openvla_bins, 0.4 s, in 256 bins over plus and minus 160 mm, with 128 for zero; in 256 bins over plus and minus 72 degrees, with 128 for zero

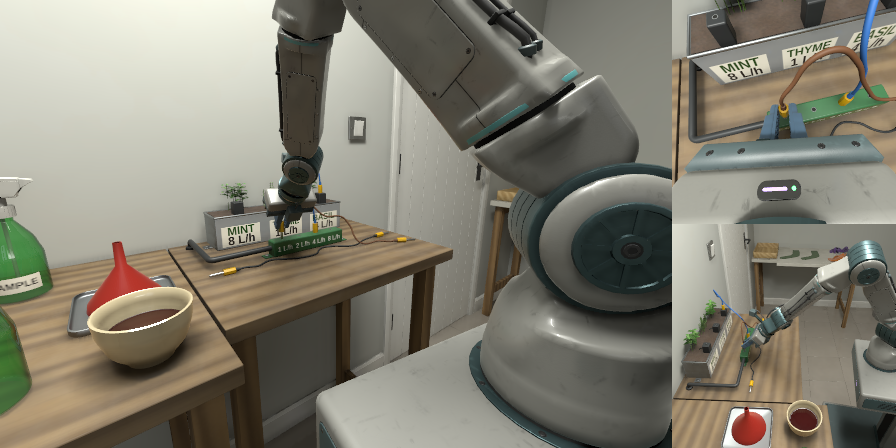R -137 -2 761, -33 53 78, 88 -12 45, 13. Base. Camera 1117, 0 -97 -24

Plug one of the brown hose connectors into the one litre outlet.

128 142 131 128 128 128 1 128 128 128
